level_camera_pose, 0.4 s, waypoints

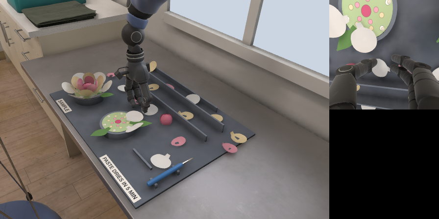R -74 594 831, 8 99 -11, -55 13 82, 36, tips 0 -30 176, 15 29 178, -15 28 178. Base. Camera 634, 2 60 80, 100 -3 0
R482649458508599489445513582036t500500500i500500500m500500500 B500500500

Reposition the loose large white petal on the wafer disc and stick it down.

R481644459508599489446513583045t500495500i500505500m500505500
